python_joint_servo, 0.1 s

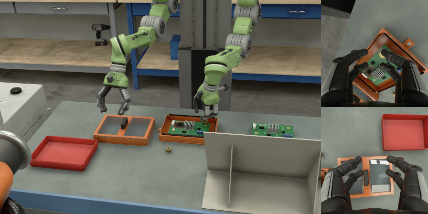R joints 11 -34 89 47 26 -88 105, 560 -289 135, 46 -9 -89, -2 -100 9, 55, tips 19 -36 146, 18 36 147, -18 36 146, -18 -36 146. L joints -13 -8 51 60 79 -151 -63, 433 52 71, -25 -21 -95, 77 56 -32, 29, tips 18 22 147, 18 -22 146, -18 -22 146, -18 22 146. Torso joints 803. Base. Camera 1821 212 917, -84 -20 -50, -21 98 -5
right.servo_j([0.187, -0.598, 1.555, 0.818, 0.449, -1.536, 1.831])
right.gripper.move(0.055)
right.move_thumb(0.019, -0.036, 0.146)
right.move_index(0.018, 0.036, 0.147)
right.move_middle(-0.018, 0.036, 0.146)
right.move_ring(-0.018, -0.036, 0.146)
left.servo_j([-0.222, -0.143, 0.897, 1.053, 1.382, -2.642, -1.097])
left.gripper.move(0.029)
left.move_thumb(0.018, 0.022, 0.147)
left.move_index(0.018, -0.022, 0.146)
left.move_middle(-0.018, -0.022, 0.146)
left.move_ring(-0.018, 0.022, 0.146)
torso.move(0.803)
base.move(0.000, 0.000, 0.000)

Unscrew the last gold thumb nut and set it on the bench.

right.servo_j([0.187, -0.598, 1.557, 0.818, 0.450, -1.537, 1.831])
right.gripper.move(0.056)
right.move_thumb(0.019, -0.036, 0.147)
right.move_index(0.018, 0.035, 0.147)
right.move_middle(-0.018, 0.035, 0.146)
right.move_ring(-0.018, -0.035, 0.146)
left.servo_j([-0.215, -0.115, 0.803, 1.151, 1.433, -2.677, -1.561])
left.gripper.move(0.028)
left.move_middle(-0.018, -0.022, 0.147)
